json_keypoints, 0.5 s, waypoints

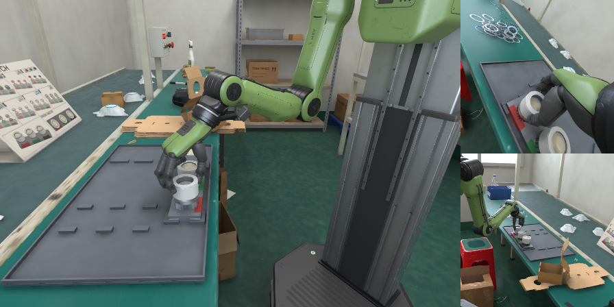R 533 -171 840, 3 0 -100, 100 -6 3, 49, tips 15 15 124, 25 79 125, 6 79 125, -10 43 56. Base. Camera 768 290 1150, -56 -71 -43, -79 61 1
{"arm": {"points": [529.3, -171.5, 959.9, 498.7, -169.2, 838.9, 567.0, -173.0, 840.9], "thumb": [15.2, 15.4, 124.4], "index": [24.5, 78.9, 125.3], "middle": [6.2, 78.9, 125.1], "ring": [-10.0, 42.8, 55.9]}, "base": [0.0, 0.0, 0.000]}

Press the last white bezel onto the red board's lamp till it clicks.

{"arm": {"points": [528.9, -171.2, 938.6, 505.8, -169.1, 817.8, 559.5, -172.0, 819.5], "thumb": [18.0, 51.3, 114.2], "index": [22.1, 59.5, 121.5], "middle": [6.0, 60.4, 120.2], "ring": [-10.0, 42.8, 55.8]}, "base": [0.1, 0.0, 0.000]}
